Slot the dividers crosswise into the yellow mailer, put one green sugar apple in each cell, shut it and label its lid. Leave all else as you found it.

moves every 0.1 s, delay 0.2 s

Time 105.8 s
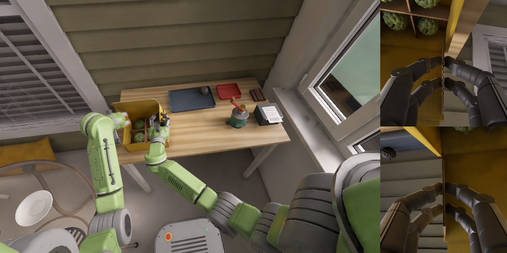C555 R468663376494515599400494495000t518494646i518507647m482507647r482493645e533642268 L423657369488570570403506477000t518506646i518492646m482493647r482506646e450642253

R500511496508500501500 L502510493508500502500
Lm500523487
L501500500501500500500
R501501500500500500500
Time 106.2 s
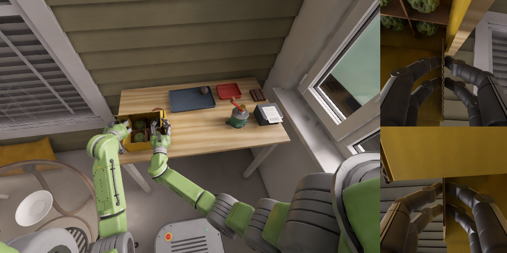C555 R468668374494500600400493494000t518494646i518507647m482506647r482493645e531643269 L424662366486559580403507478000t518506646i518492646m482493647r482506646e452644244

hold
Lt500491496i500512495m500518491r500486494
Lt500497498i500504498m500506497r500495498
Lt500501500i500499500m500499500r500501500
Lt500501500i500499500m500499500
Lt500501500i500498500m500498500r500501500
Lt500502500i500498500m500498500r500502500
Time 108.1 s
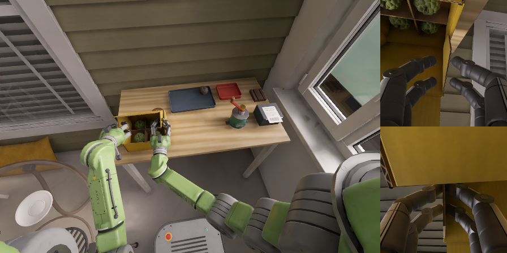C555 R468668374494500600400493494000t518494646i518507647m482507647r482493645e531643269 L425654354487559579402506479020t518518647i518482647m482482647r482518646e455643236

L466499496492516509500
L468497497492516509500
L472494498492516509500t500503500i500498500m500498500r500503500
L479487502492515509500t500508500i500492500m500492500r500508500
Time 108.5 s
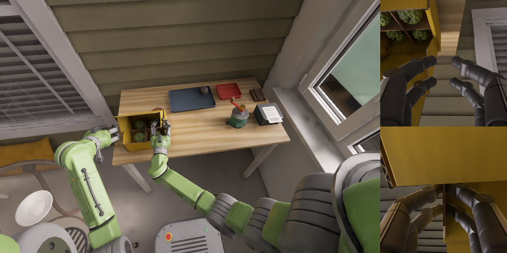C555 R468668374494500600400493494000t518494646i518507647m482507647r482493645e531643269 L412654352496566575400493500020t518518647i518482647m482482647r482518646e450642245

L486480507492515509500t500513500i500487499m500487500r500513500
L495473512492515509500t500514500i500485500m500485500r500515500
L501469515493515509500t500510500i500489500
L504466517493515509500
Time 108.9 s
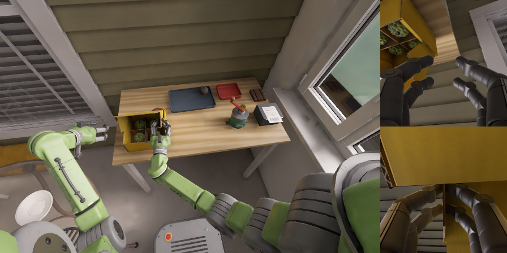C555 R469668374494500600400493494000t518494646i518507647m482507647r482493645e531643269 L404648354503574568404482524040t518529647i518473647m482473647r482528647e441637258

L504466517492516509500
L504466517492516509500
L505466517492515509500m500499500
L507467516493515509500
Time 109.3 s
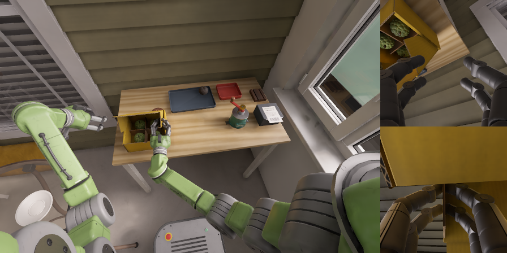C555 R469668374494500600400493494000t518494646i518507647m482507647r482493645e531643269 L405635360507581558415474546055t518536647i518465647m482465647r482535646e433627272

L511470516493516509500
L517476515492516509500
L525481514492515509500
L535489512493515509500
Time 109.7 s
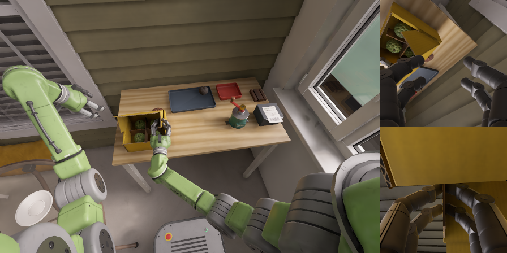C555 R469668374494500600400493494000t518494646i518507647m482507646r482493645e532643268 L409623367508588548431470567055t518536647i518464647m482464647r482536646e431615285

Re499501501 L543495511493515509500e522480512
Ri500479489r500515493e499502501 L547499510493516509500e525478507
Re499502501 L549500509493516509500e526477507
Re500502501 L549500509493515509500e526479509
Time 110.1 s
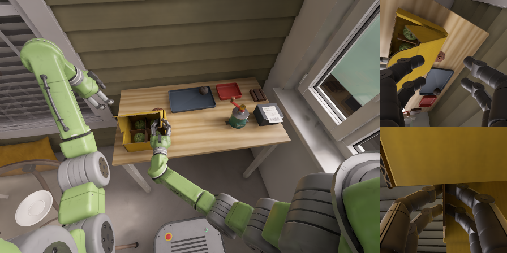C555 R469668374494500600400493494000t518494646i518507647m482507646r482493645e532644268 L423619372506593536452471582055t518536647i518464647m482464647r482536646e439606290

Re500502501 L549501510493515509500e526480511
L548504509493515508500e525485512
L546508506494513507500e524493512
L538518501496509505500e519506504
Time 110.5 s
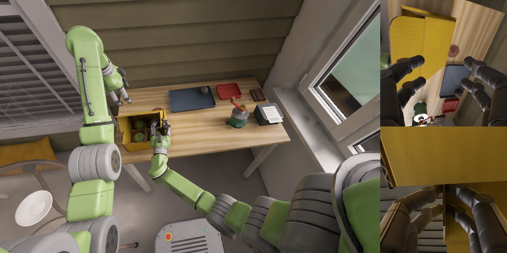C555 R468668374494500600400493494000t518494646i518507647m482507647r482493645e532644268 L442620376500597525475476594055t518536647i518464647m482464647r482536646e450598294

L529528494e514517493
Re499499501 L517529484502501500500e507527480
L508524477505500500500
L503518477507500500500
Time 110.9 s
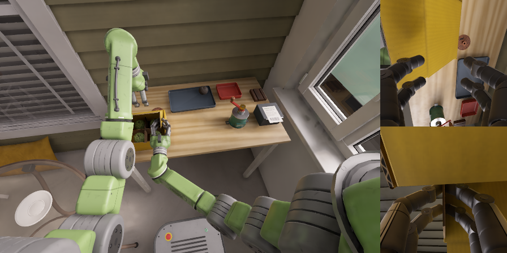C555 R468668374494500600400493494000t518494646i518507647m482507647r482493645e532644268 L456628375496598521486479597055t518536647i518464647m482464647r482536646e456603292

L502516483506500501500
L501515488506500501500
L501517491506500501500i500497500
L501519493506500501500m500497500
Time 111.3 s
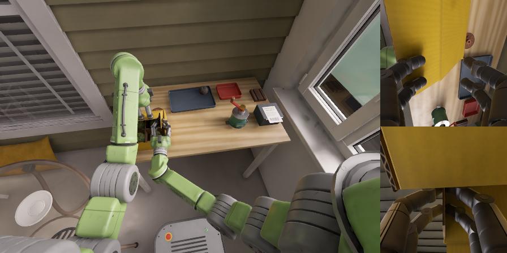C555 R469669374494500600400494494000t518494646i518507647m482507646r482493645e532644268 L458635368496595530486470594053t518536647i518466647m482466646r482536646e456614281

L501519496506500501500i500496500m500496500
Rr500514494 L500519498506500501500
L500519500506500501500i500495501m500495501
L499519502506500501500i500494501m500495501
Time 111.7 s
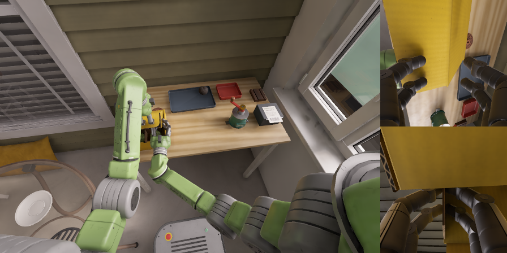C555 R469669374494500600400493494000t518494647i518507647m482507646r482493645e532644268 L458642366495592538487462592053t518536647i518467646m482466646r482536646e456622274

L499517504507500501500m500495501
L500511503i500495501
hold
hold
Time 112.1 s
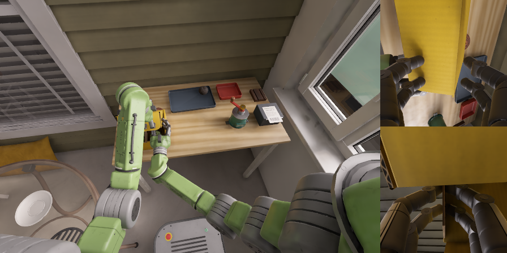C555 R468668374494500600400493494000t518494647i518507647m482507646r482493645e531644268 L458648367494589545487454588057t518536647i518463646m482462647r482536646e456627270

Lm500501500
Rt500511495i500484492m500485493r500511496 Li500499500m500502500
Rt500504499i500494498m500495498r500504499
Rt500499500i500501500m500501500r500499500 Li500500501m500503500
Rt500499500i500501500 Li500501500
Rt500499499i500502499m500501499r500498499 Lm500503500
Rt500498499i500502499m500502499r500498499 L500500501i500502500
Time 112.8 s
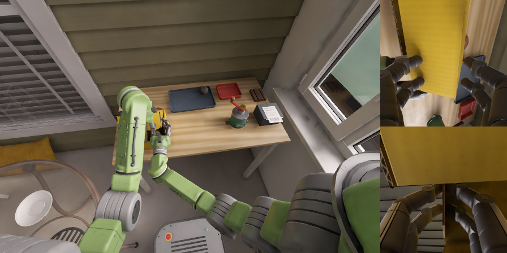C555 R468668374494500600400493494001t518492647i518509647m482508647r482491646e531644268 L458649368494589546488454588058t518536647i518462647m482462647r482536646e456627270

Rt500495499i500506500m500506500r500494500 Lm500503499
Rt500492499i500507500m500508500r500492500 Li500502500
Rt500493499r500493501 Li500503500m500503500
Rt500496500m500503500r500497501
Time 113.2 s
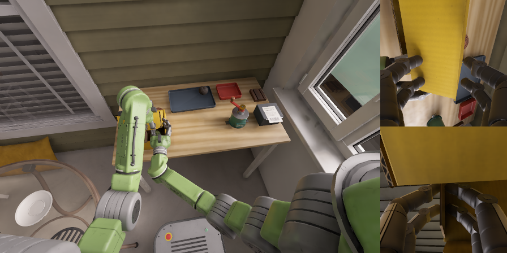C555 R468668374494500600400493494010t518486647i518512647m482512646r482487646e531644268 L458649368494589546487454588058t518536647i518462647m482464646r482536646e456627270

R501500497t500497500i500503500m500503500r500499501 Li500503500m500502500
R502499485t500500501 L501498498499500500500i500503500
R502499472t500501500 L501496497498500500500
R503499465t500502500 L501494497498500500500i500503500m500501500
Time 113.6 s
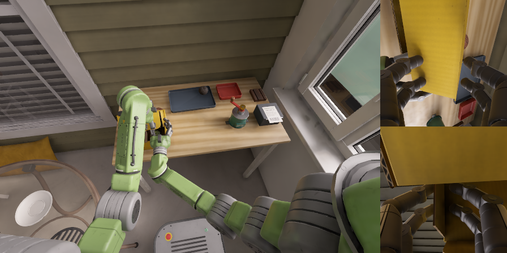C555 R469668373494500600400493494021t518480646i518517647m482517646r482482647e533644267 L458649368494589546487454588057t518536647i518463647m482465646r482536646e456627270

R506499467499500499500t500503500i500497500m500498500r500503500 L501494497498500500500m500499500
R519498481494501495500t500505500i500495500m500496500r500501500 L501496498i500503499
R533497497489502490500t500505500i500495500m500496500 Lm500498500
R540496505486502488500t500505500i500495500m500496500 L500499500
